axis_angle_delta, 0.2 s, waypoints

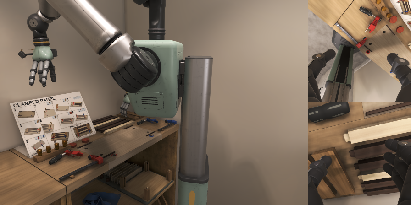R 377 -625 939, 6 -3 -100, 53 85 1, 87, tips 0 -57 145, 23 48 146, 0 48 146, -23 48 146. L 520 31 1269, -5 -4 -100, 28 -96 3, 86, tips 0 56 146, 23 -102 129, 0 -48 147, -23 -102 129. Base. Camera -119 852 1413, 20 -95 -24, -98 -21 1

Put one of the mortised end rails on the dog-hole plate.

right position: 0.8 -2.0 -0.2; rotation: -0.27 -0.04 0.96 1.6; gripper: 7.2; thumb: 0.0 0.9 -0.1; index: 0.0 -0.6 0.0; middle: 0.0 -0.6 0.0; ring: 0.0 -0.6 0.0
left position: 1.0 -0.2 -2.6; rotation: -0.14 0.10 0.99 4.1; gripper: 7.0; thumb: 0.0 -0.8 -0.1; index: 0.0 0.0 0.0; middle: 0.0 1.1 0.0; ring: 0.0 0.0 0.0
base: 0.0 0.0 0.0
